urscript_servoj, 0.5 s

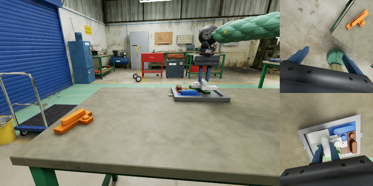R joints 106 49 -107 90 -80 85 -119, 856 -344 97, -1 0 -100, 38 93 0, 22. L joints 111 74 -91 119 104 -103 47, 611 427 238, 0 0 -100, 0 -100 0, 110. Torso joints 528. Camera 282 138 262, 92 -24 -32, -26 -97 -3
servoj([1.8445, 0.8631, -1.8678, 1.5781, -1.3944, 1.4806, -2.0748]) # right
rq_move(203) # right
servoj([1.9410, 1.2912, -1.5916, 2.0744, 1.8212, -1.8058, 0.8117]) # left
rq_move(0) # left
set_torso([0.528])

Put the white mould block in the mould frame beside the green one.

servoj([1.8385, 0.8625, -1.8687, 1.5762, -1.4001, 1.4753, -2.0813]) # right
rq_move(255) # right
